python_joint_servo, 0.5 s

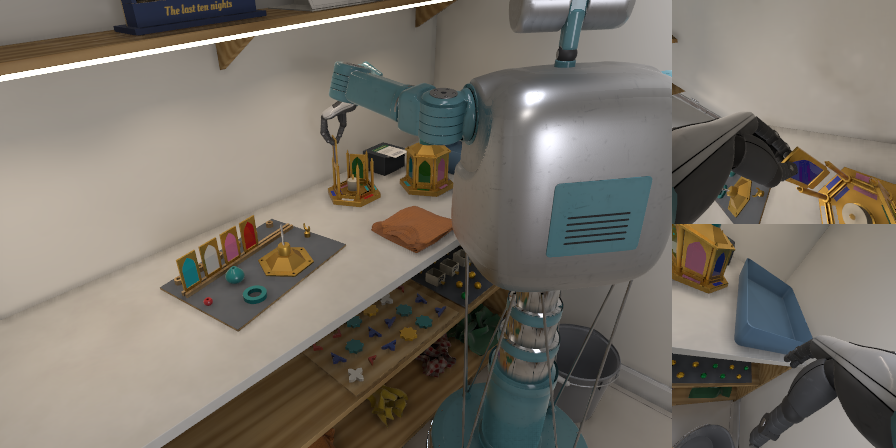R joints 10 25 -5 139 18 -102 23, 399 -253 142, 0 0 -100, 100 0 0, 96, tips 15 -12 123, 21 106 124, 4 106 125. L joints 102 37 -110 62 67 -98 118, 579 433 208, -1 4 -100, 7 -100 -5, 1, tips 15 -38 124, 21 -54 125, 4 -53 125. Torso joints 348. Base. Camera -878 512 733, 87 -4 -50, -8 -100 -6
right.servo_j([0.174, 0.443, -0.093, 2.424, 0.322, -1.773, 0.396])
right.gripper.move(0.096)
right.move_thumb(0.015, -0.012, 0.123)
right.move_index(0.021, 0.106, 0.124)
right.move_middle(0.004, 0.106, 0.125)
left.servo_j([1.779, 0.643, -1.915, 1.079, 1.178, -1.712, 2.057])
left.gripper.move(0.001)
left.move_thumb(0.015, -0.038, 0.124)
left.move_index(0.021, -0.054, 0.125)
left.move_middle(0.004, -0.053, 0.125)
torso.move(0.348)
base.move(0.000, 0.000, 0.000)

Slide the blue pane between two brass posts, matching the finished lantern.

right.servo_j([0.172, 0.443, -0.093, 2.424, 0.322, -1.771, 0.396])
left.servo_j([1.659, 0.605, -1.952, 1.013, 1.169, -1.591, 2.112])
left.gripper.move(0.000)
left.move_thumb(0.016, -0.047, 0.121)
left.move_index(0.020, -0.049, 0.123)
left.move_middle(0.004, -0.050, 0.123)
